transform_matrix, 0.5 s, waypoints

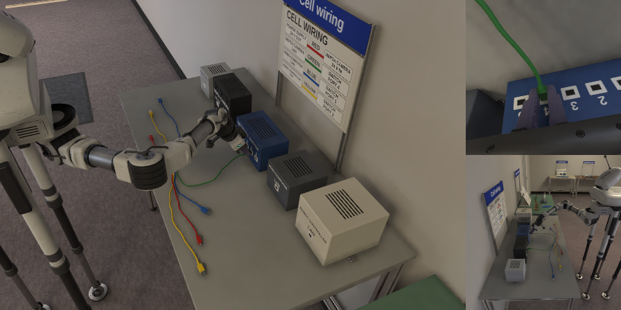R 846 -57 59, 53 0 -85, -1 100 0, 14. Base. Camera 376 -1055 999, 29 70 -66, 92 -38 0
matrix: -0.846 -0.009 0.533 0.846 -0.009 1.000 0.004 -0.057 -0.533 -0.001 -0.846 0.059; gripper: 0.014
base: 0.000 0.000 0.000

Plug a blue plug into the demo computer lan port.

matrix: -0.847 -0.001 0.532 0.841 -0.002 1.000 0.000 -0.057 -0.532 -0.001 -0.847 0.065; gripper: 0.030
